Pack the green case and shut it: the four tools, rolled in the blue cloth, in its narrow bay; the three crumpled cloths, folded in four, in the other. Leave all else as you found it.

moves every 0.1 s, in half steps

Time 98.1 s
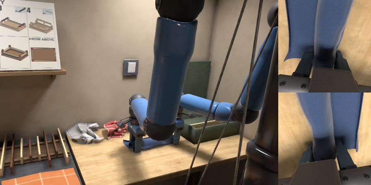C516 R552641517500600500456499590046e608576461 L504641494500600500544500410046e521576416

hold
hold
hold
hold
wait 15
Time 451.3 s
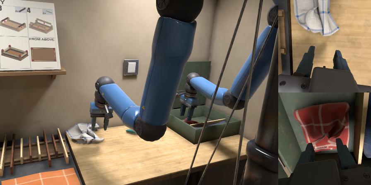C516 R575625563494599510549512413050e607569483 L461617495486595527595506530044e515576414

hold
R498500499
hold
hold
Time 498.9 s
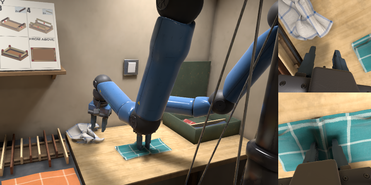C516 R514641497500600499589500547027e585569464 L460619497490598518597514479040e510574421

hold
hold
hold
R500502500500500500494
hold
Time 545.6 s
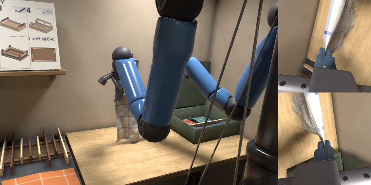C516 R530579527462585536462451578002e602574464 L483579502493585553545550426003e517576414

R510468497505506504500 L507466505508504501500
R505482498503504503500 L503482503
hold
hold
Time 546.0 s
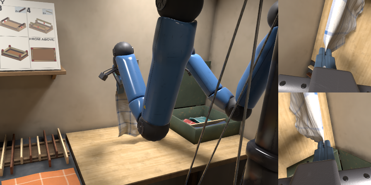C516 R531574526461584539466448578002e602574463 L484574503494583556544553427003e517576415

hold
hold
hold
hold
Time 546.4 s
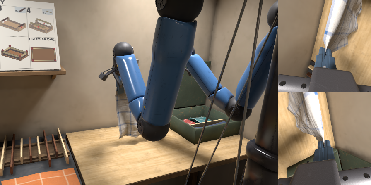C516 R531575526461584539466448578002e602574463 L484574503494583556544552427003e517576415

hold
hold
hold
hold
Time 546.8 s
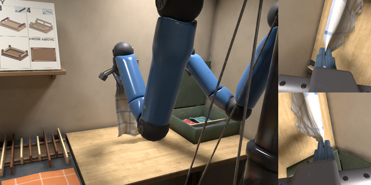C516 R531575526461584539466448578002e602574463 L484575503494583556544552427003e517576415

hold
hold
hold
hold
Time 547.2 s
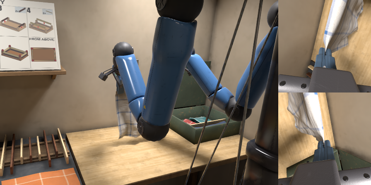C516 R531575526461584539466448578002e602574463 L484575503494583556544552427003e517576415

hold
hold
hold
hold
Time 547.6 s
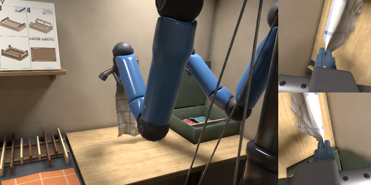C516 R531575526461584539466448578002e602574463 L484575503494583556544552427003e517576415

hold
hold
hold
hold
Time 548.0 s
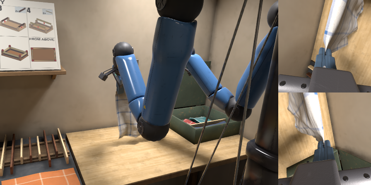C516 R531575526461584539466448578002e602574463 L484575503494583556544552427003e517576415

hold
hold
hold
hold
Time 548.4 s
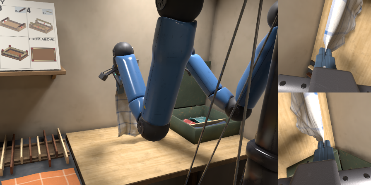C516 R531575526461584539466448578002e602574463 L484575503494583556544552427003e517576415

hold
hold
hold
hold
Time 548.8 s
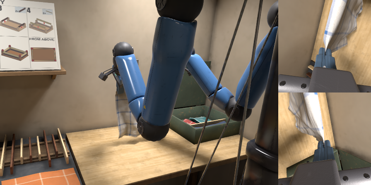C516 R531575526461584539466448578002e602574463 L484575503494583556544552427003e517576415

hold
hold
hold
hold
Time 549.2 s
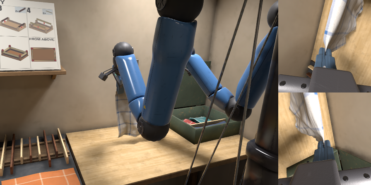C516 R531575526461584539466448578002e602574463 L484575503494583556544552427003e517576415

hold
hold
hold
hold
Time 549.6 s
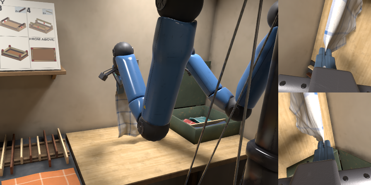C516 R531575526461584539466448578002e602574463 L484575503494583556544552427003e517576415

hold
hold
hold
R501512498 L501512498
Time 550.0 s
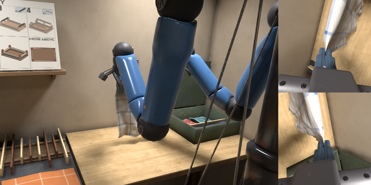C516 R531575526461584539466448578002e602574463 L484575503494583556544553427003e517576415

R501528496498500499500 L501528496498502499500
R503540493496500499500 L504540491496502499500
R507546488494498498500 L505546487494500498500
R509546482494498498500 L509546482494500498500
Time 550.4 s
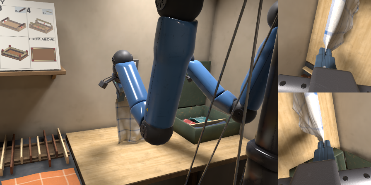C516 R532584524462585536464451579002e606576460 L485584501495585553544549425003e519577411

R513544477495500496500 L512544477496500499500
R516542470495500496500 L514542469496500499500
R519540464496500499500 L519538464494500498500
R519536462496500499500 L519536462494500498500
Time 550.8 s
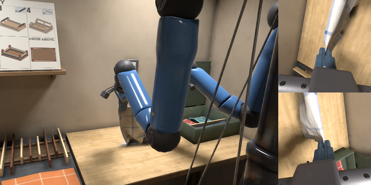C516 R535594518464587533463454581002e612577455 L488593494497587550545546423003e523578402

R519536462494500498500 L519536462494502498500
R519536462494500498500 L519536464494502498500
R519536464494498498500 L517536464494500498500
R519534464494498498500 L517534462494500498500
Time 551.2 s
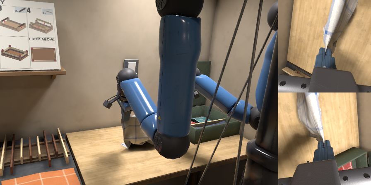C516 R540602509465589529462458582002e620578449 L492602485499589546545542421003e528578393

R519534462495500496500 L519534462494500498500
R520532461495500496500 L519534462494500498500
R520532461494500498500 L520534461494502498500
R520534461494500498500 L520532461495502496500
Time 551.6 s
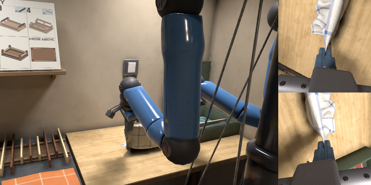C516 R544609501468591526461462584002e627578444 L497609477501590543545538419003e533576385

R519534462494500498500 L519532462495500496500
R519534462494500498500 L519534462494500498500
R519532462494498498500 L519534462494500498500
R520534461493498497500 L520534461494500498500
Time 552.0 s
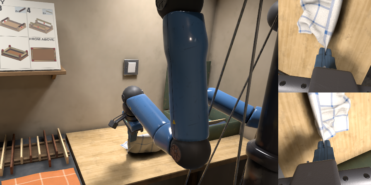C516 R548617492469593522460467585002e634577440 L501617468503592539546534418003e537574377

R520534461493500495500 L520534461493502497500
R519532462493500495500 L519534462493502497500
R520532461493498497500 L519532462493500497500
R520532461493498497500 L520532461493500497500
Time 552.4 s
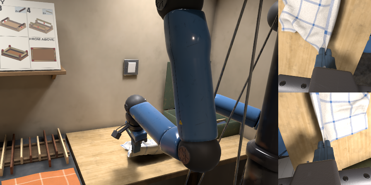C516 R553624483472594517458472586002e640575438 L505625460505594534546528416003e541572371

R520530461491500496500 L520530461493502495500
R518524466491500496500 L516524465493502495500
R512516475495500496500 L512516475493500497500
R507508488497500497500 L505508487
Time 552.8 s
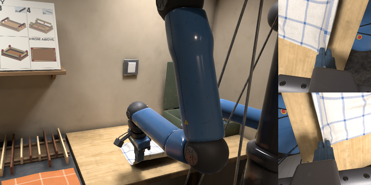C516 R556629477474596512457478588002e644574438 L509629453508595529547522414003e544570367

L501502496
R500500500
hold
R500498500 L499498502
R497490507 L497490507498502499500
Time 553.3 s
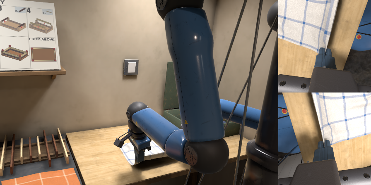C516 R556629477475596511457478588002e644574438 L509629453508595529547522414003e544570367

R493480517497500497500 L493480517496502499500
R489474528496500494500 L488472530494500498500
R485468537496500494500 L483468536495500496500
R484470541494500493500 L482470540493502495500
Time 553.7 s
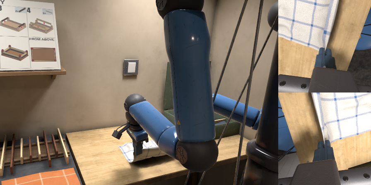C516 R554624482478597509457482588002e637576439 L506624459510596526546519413003e539573374

R484474541494500493500 L484474541493502497500
R481476542494500493500 L483476543491502496500
R481478542490500494500 L480478544490502494500
R480486544488500493500 L478486543488502493500
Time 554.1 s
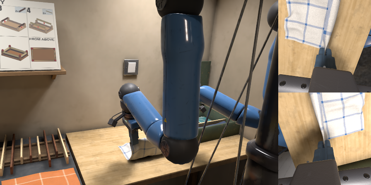C516 R550618491482598503456490589002e624578446 L502618468514597519545511412003e531577388

R478494545488500493500 L478494545487502495500
R478502545488498493500 L478502545485502494500
R478508545486498492500 L478508545484502491500
R478516543484500491500 L481516542484500491500
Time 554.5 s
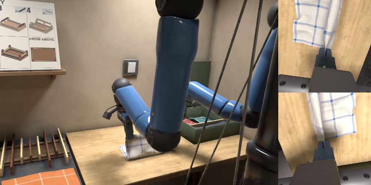C516 R545619502488599492455501589002e612577456 L497619478519598508544498410003e522578404

R480520539484500491500 L481520538486500492500
R481526536486498492500 L481526536486502492500
R485532533486498492500 L484532535485502494500
R486538531485500494500 L486536531487502495500
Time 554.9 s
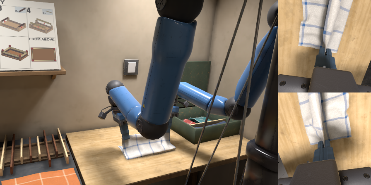C516 R541625510495598480454516588002e601573467 L493625487525597496543485411003e515575418

R484538530489500496500 L484538530490502494500
R486540529491500494500 L484540528490502494500
R488540525491498494500 L488540525491500496500
R490534520493498497500 L490534520493500497500
